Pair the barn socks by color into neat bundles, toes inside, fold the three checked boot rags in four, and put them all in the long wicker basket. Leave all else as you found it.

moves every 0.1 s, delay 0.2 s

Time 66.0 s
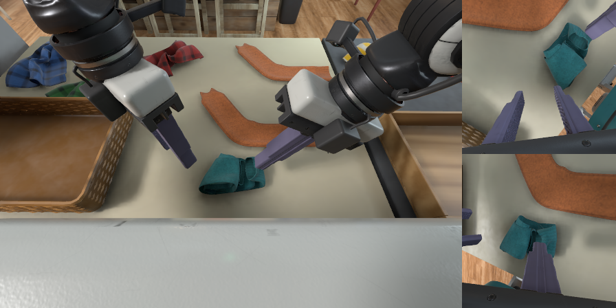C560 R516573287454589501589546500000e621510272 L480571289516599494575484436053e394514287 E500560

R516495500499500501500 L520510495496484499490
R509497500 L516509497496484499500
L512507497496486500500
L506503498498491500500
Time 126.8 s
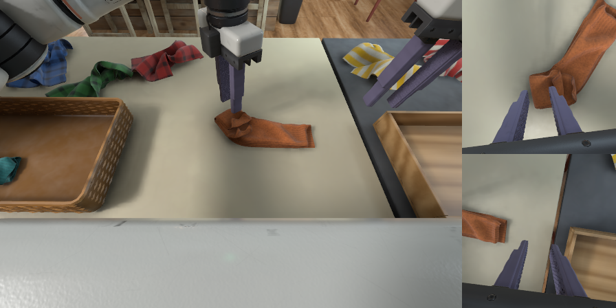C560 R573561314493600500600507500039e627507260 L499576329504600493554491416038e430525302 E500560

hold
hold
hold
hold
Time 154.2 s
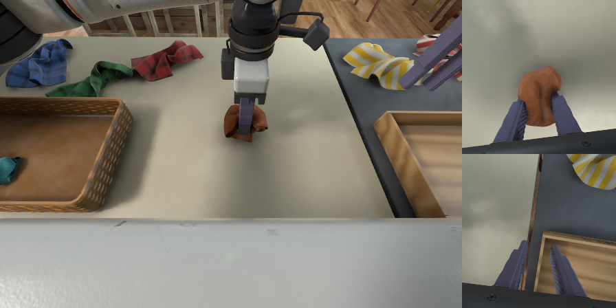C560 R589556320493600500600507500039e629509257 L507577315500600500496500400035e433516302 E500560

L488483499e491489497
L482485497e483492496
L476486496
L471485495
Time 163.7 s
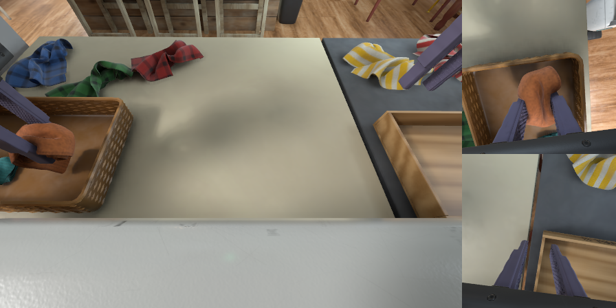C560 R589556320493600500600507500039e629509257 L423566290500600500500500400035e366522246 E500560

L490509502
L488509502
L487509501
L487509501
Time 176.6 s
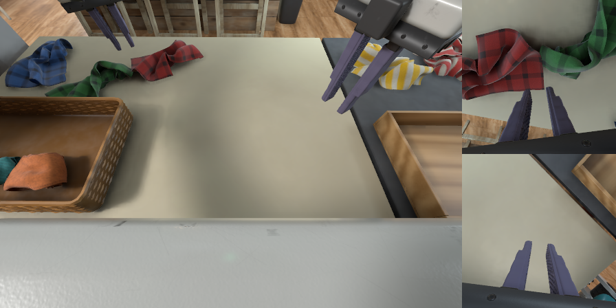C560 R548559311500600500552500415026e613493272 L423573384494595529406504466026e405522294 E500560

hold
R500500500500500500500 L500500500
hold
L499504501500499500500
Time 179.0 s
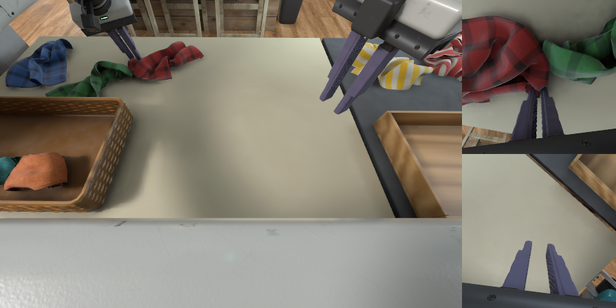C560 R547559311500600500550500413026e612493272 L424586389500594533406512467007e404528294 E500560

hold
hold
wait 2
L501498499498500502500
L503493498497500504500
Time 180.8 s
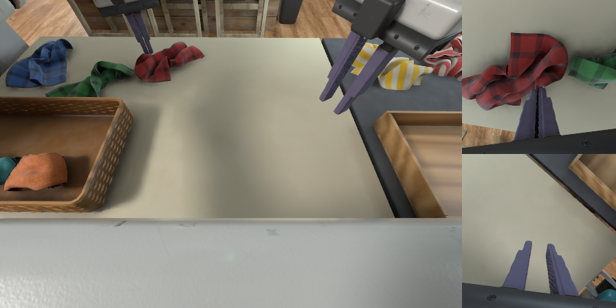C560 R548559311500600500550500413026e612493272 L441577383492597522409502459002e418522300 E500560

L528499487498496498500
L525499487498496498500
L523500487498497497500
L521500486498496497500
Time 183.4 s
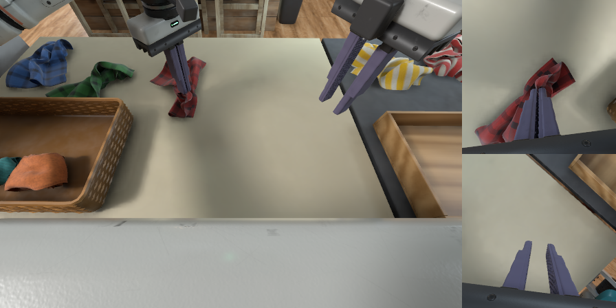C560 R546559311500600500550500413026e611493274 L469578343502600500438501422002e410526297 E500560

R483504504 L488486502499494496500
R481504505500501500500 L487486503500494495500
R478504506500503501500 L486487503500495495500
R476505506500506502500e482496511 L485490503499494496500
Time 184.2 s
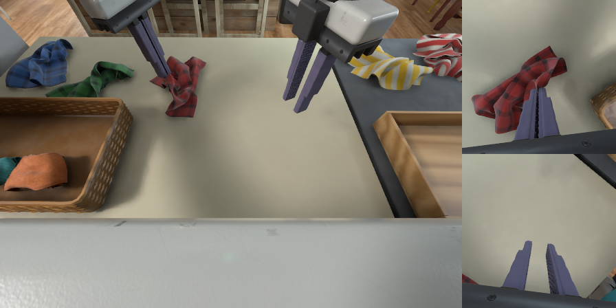C560 R528563315498600499541500409026e595490284 L458568346516599500455507411002e399524291 E500560

R466509509500507503500 L479496504497489493500
R465509510500508502500 L480496504497488494500
R465509510500508502500 L483497503497488494500
R465509510500507503500 L487498502498490494500
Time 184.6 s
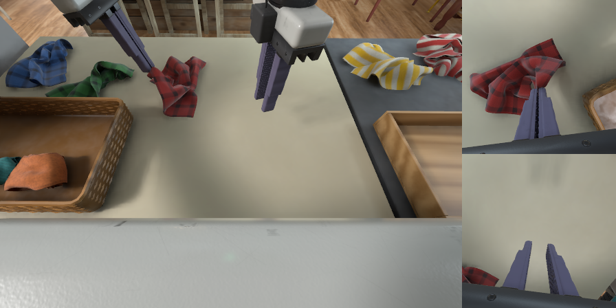C560 R513567319495600499531500405026e583491291 L448566347527596499471507404002e392525287 E500560

R466509509500507503500 L494498501499494496500
R468508509500508502500e473503506 L498499501
R470507508500508502500
R472507508500507503500
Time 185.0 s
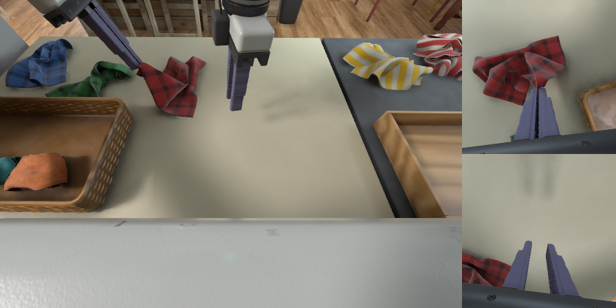C560 R498571323492600498520500402026e570494295 L444565348534594500484506402002e390526284 E500560

R475507507500507503500
R478506506500508502500
R481504505500508502500
R486504504500507502500
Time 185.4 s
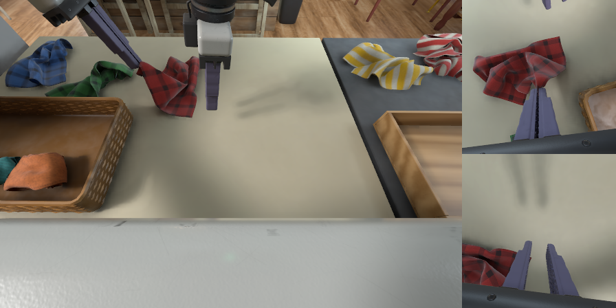C560 R486574327489599499508500400026e561496297 L444565348533594500484506402002e390526284 E500560

R493502503500504502500
hold
hold
R500500500501500500500
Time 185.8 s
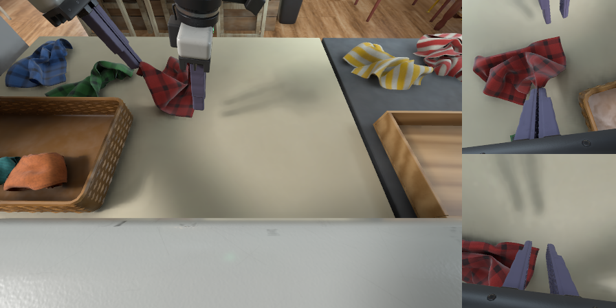C560 R481575328486599499500499400026e558497297 L444565348534594500484506402002e390526284 E500560

hold
R500500500
R499501500
R495504501500502497500
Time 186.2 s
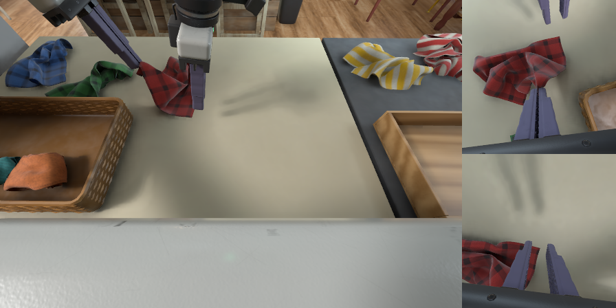C560 R481575328486599500500500400026e558497297 L444565348534594500484506402002e390526284 E500560

R490508503499503495500
R485513504499504494500
R484516506500504494500
R485516505500504494500
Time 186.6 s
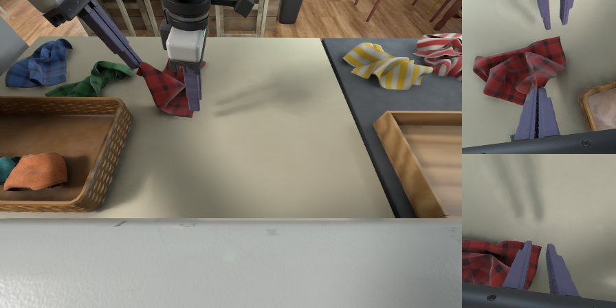C560 R477578329492600500496499400026e549499297 L444565348533594500484506402002e390526284 E500560

R488514504500504494500
R494512502
R498510501
R500508500
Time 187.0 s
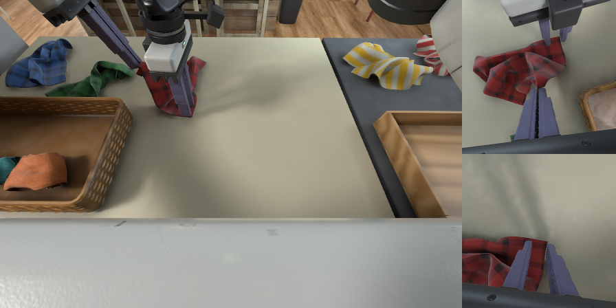C560 R472585331500600499490499400026e538505296 L444565348533594500484506402002e390526284 E500560

R500506500
R500503500
R500503500500500500497
hold
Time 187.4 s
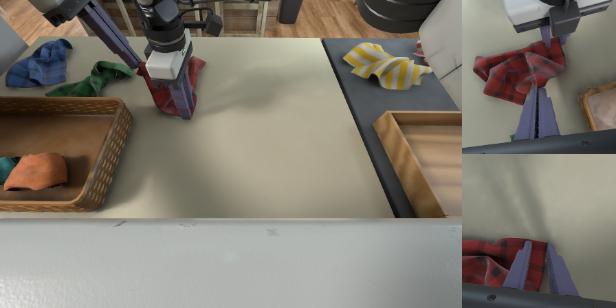C560 R472587331500600500491500400026e538506297 L444565348534594500484506402002e390526285 E500560

R500503500500500500493
R500502500
R500502501500500500496
hold
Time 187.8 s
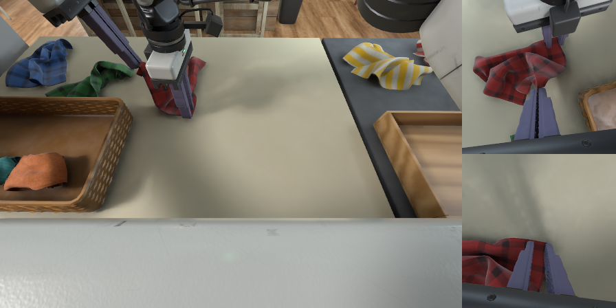C560 R472587331500600500490500400019e538506297 L444565348534594500484506402002e390526285 E500560

R500503501500500500496
R500503502
R500503502499500500494
R501503502500500500494
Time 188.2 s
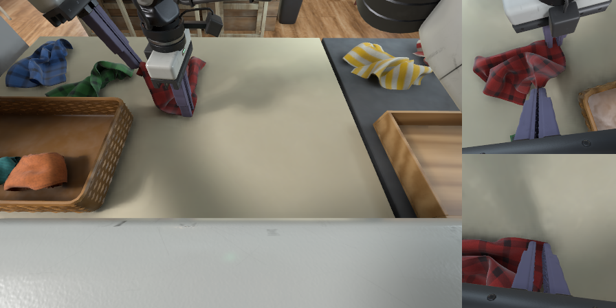C560 R472587332500600500490500400012e537506297 L444565348533594500484506402002e390526285 E500560

R501503501500500500495
hold
R500503501
hold
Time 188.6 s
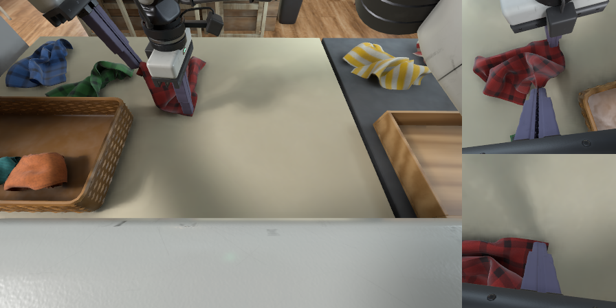C560 R472587332500600500490500400000e537506297 L444565348534594500484506402002e390526285 E500560

hold
R500498500
R500494501500500500522
R500495503
R500497505500501500540
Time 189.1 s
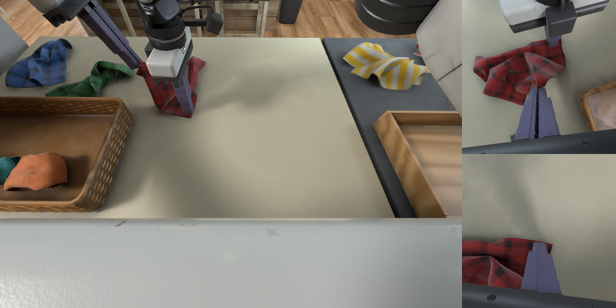C560 R472586332500600500490500400000e537506296 L444565348534594500484506402002e390526284 E500560

R500500505500502500540
R500500505500502500500
R500502503
R499504501
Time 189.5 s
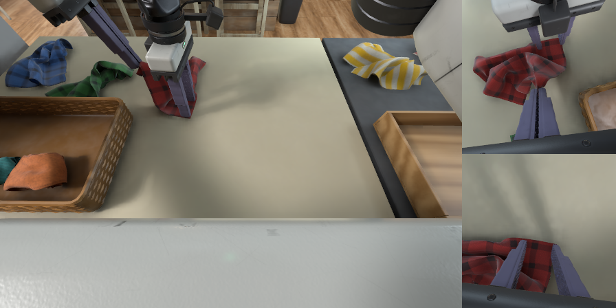C560 R472585335500600500488500401044e536507296 L444565348533594500484506402002e390526284 E500560

R499505500
R500505500
hold
hold
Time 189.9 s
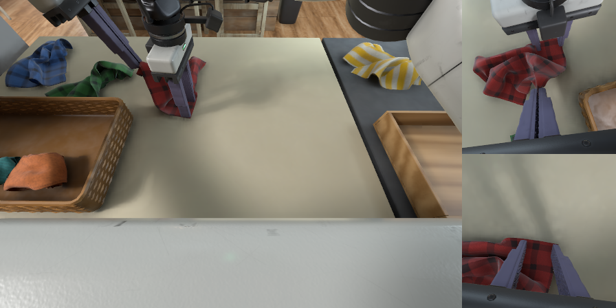C560 R472587335500600500488500401044e536508297 L444565348534594500484506402002e390526284 E500560

R501502500500500500495
hold
R501502501
hold
hold
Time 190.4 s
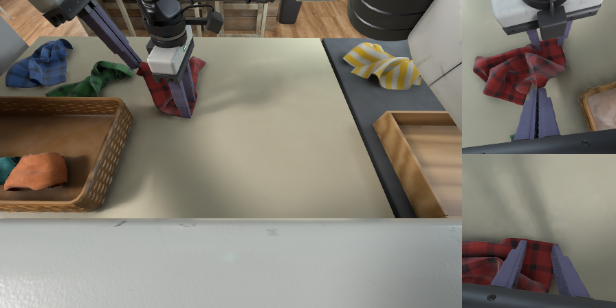C560 R472587335499600500488500401044e536508297 L444565348534594500484506402002e390526285 E500560

hold
R500502500500500499496
hold
hold
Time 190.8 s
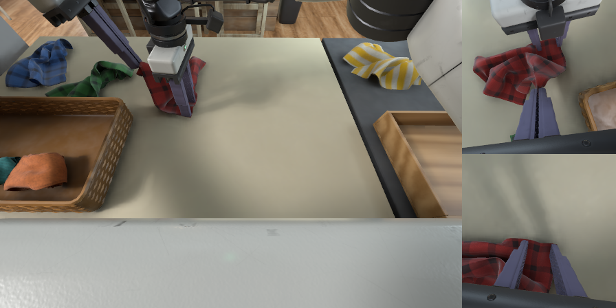C560 R472587335500600500488500401035e536508297 L444565348534594500484506402002e390526285 E500560

hold
R500502500500500500495
R500502501
hold
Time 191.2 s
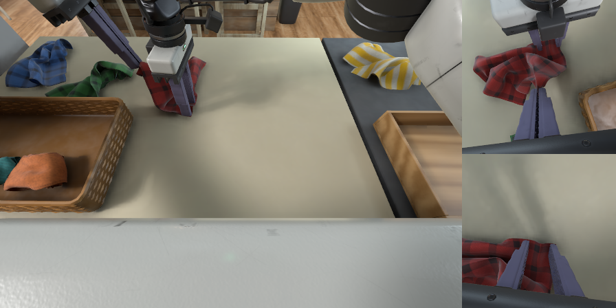C560 R472587335500600500488500401030e536508297 L444565348534594500484506402002e390526285 E500560

hold
R501502500500500500496
R501502501
R501502501500500500495
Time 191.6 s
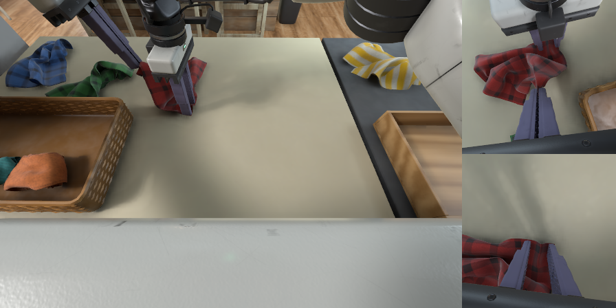C560 R472587335500600500488500401026e536508297 L444565348534594500484506402002e390526285 E500560

R501502502
R501502502500500500496
hold
R500502501500500500495
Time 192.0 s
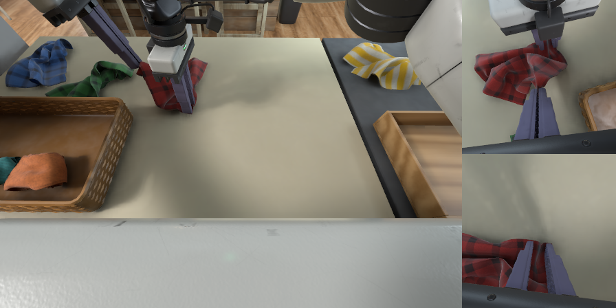C560 R472587336500600500488500401017e536508297 L444565348534594500484506402002e390526285 E500560

R500502502
R500502502499500500494
R501502502500500500494
R501502501500500500495
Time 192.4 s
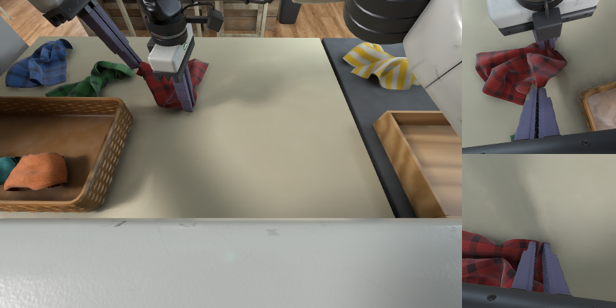C560 R472587337500600500488500401004e535509297 L444565348533594500484506402002e390526285 E500560

hold
hold
hold
R501497500 L501498499500499500500
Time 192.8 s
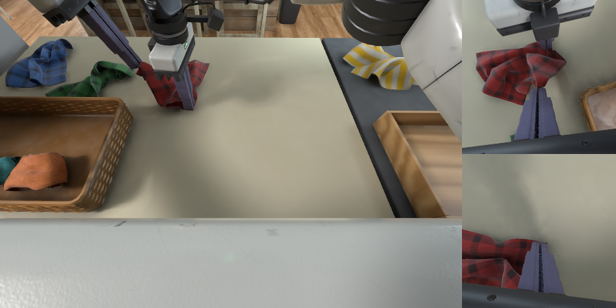C560 R472587337499600500488500401002e535509297 L444565348534594500484506402002e390526285 E500560

R502491500 L501495499501498500500
R503484499 L501491498501498501500
R504479499 L502489497501498501500
R507475500502499499500e507481495 L503487497502498501500
R510470500504498499500 L502486497502498501500
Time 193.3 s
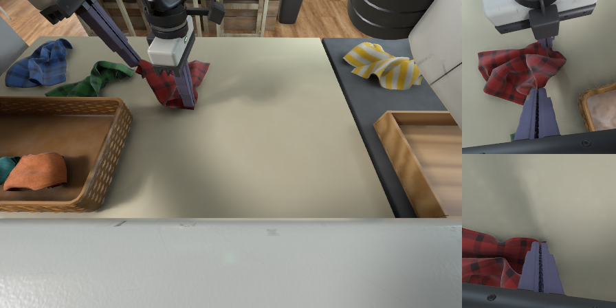C560 R473582336499600500488500401002e537505296 L444562347533594502486507401002e389525284 E500560

R512466500504498500500 L502485496501498501500
R514465501504498500500 L503485495501497500500
R515465501504498500500 L503485495501498500500
R515466500504498499500 L503485495501498501500
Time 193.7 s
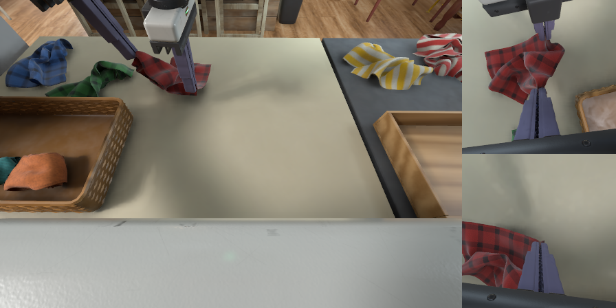C560 R478568337500600506490506401002e543495294 L446556346531595506489509401002e389522283 E500560

R515470498504498499500 L506484493502498501500
R516473496503498500500 L508484490503498501500
R517475493503498500500 L510483488503497500500e497490496
R517476491503498499500 L512482487503497500500
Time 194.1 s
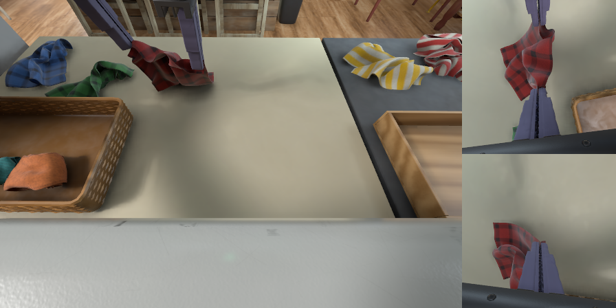C560 R485554336500599512494512401002e551486291 L448549343530595509492512401002e388519282 E500560

R517476490504498499500 L513482485504498500500
R518477489504499499500e519482486 L514482484504498500500
R518478489503499499500e519483486 L514482483503498500500
R517480488503498499500e519486487 L514482483503498501500
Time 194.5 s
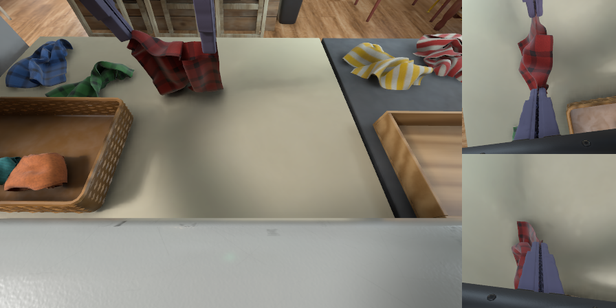C560 R492544332500598518496518402002e560478286 L453541337529594516496518402002e387516281 E500560

R517482488503498500500 L514484484503498501500
R517483488503498500500 L514486484503498500500
R516486488503499500500 L513488483503498500500
R516489486502500499500 L513491482503499500500
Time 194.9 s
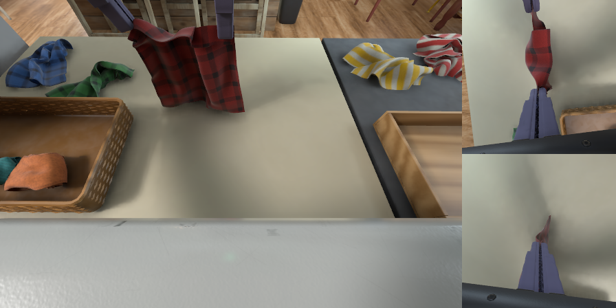C560 R500535327500597523499523403002e570473280 L459534330527594522499523403002e388511281 E500560

R517490485502500499500 L513492482502500500500
R517490484 L514491482502500501500
R516491484502500500500 L513492482502500501500
R514493486502500500500 L512493484502500500500
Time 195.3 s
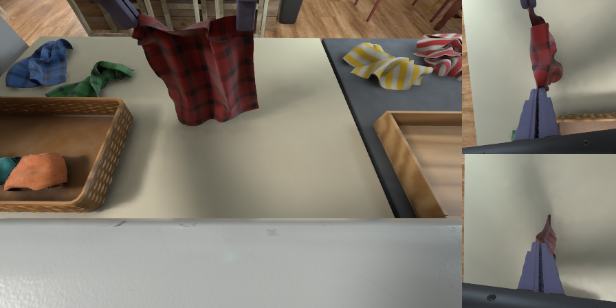C560 R507530321500596527500527404002e578470275 L465529322527593526500527404002e390508281 E500560

R511494489502500500500 L509495487502500500500
R509496491 L507496490
R505498495501500500500 L504498494501500500500
hold
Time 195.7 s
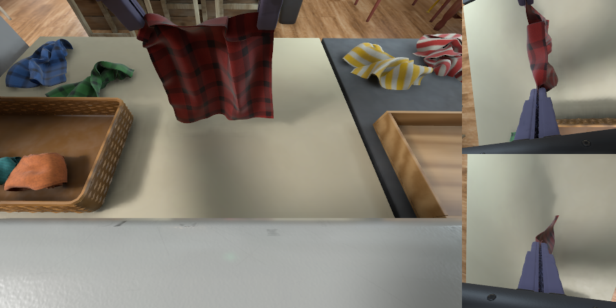C560 R513527315500595530500530405002e584469271 L470527315526592530500530405002e391505281 E500560

hold
R500500500
hold
hold
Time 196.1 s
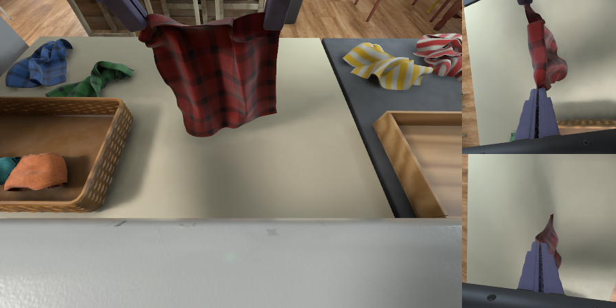C560 R514526314500595531500531405002e585469270 L470526314526592530500531405002e391505281 E500560

hold
hold
hold
hold
